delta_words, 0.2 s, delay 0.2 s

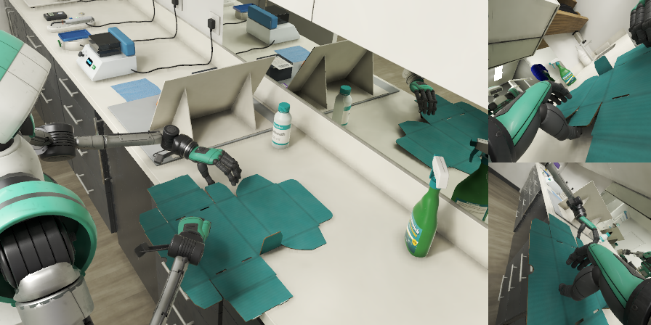R -89 915 918, 8 94 34, -6 -33 94, 43, tips 15 18 124, 21 76 125, 4 76 125, -12 77 122, -28 79 109. L -13 913 1177, 55 78 -30, -69 63 36, 63, tips 15 -8 124, 21 -85 125, 4 -85 125, -12 -86 122, -28 -88 109. Base. Camera 956, 3 58 82, 100 -5 0

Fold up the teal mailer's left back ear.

R right 82 up 3 away 42 tipnear 16 tipright 1 open 1t500500500i500500500m500501500r500500500l500500500 L away 1 tipaway 0 close 1t501499500i500499500m500500500r500500500l500500500 B500500500
